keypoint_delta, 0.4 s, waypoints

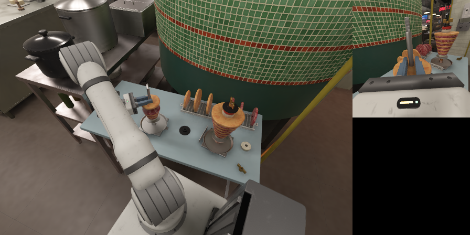R -136 591 607, 94 0 33, 33 0 -94, 19. Base. Head -61 50. Camera 1587, 0 77 64, 100 0 0

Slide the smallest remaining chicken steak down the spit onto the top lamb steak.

R500542499500503500500502500 B500500500 E500500
